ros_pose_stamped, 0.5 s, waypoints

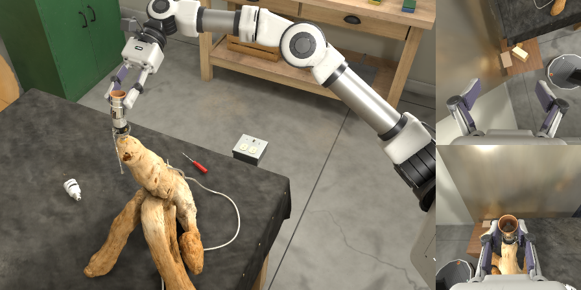R 683 -511 703, 63 66 -41, 73 -69 1, 32. L 585 235 696, 39 -19 -90, -85 -45 -27, 96. Camera 710 244 1282, -21 -68 -70, -95 31 -1
right_pose: {position: {x: 0.6826, y: -0.5110, z: 0.7025}, orientation: {x: -0.770, y: -0.333, z: -0.501, w: 0.213}}
right_gripper: {position: 0.0316}
left_pose: {position: {x: 0.5850, y: 0.2352, z: 0.6959}, orientation: {x: -0.824, y: 0.522, z: -0.221, w: 0.022}}
left_gripper: {position: 0.0960}

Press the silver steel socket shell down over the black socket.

right_pose: {position: {x: 0.6860, y: -0.5076, z: 0.7003}, orientation: {x: -0.774, y: -0.332, z: -0.496, w: 0.213}}
right_gripper: {position: 0.0001}
left_pose: {position: {x: 0.5850, y: 0.2353, z: 0.6958}, orientation: {x: -0.824, y: 0.522, z: -0.221, w: 0.022}}
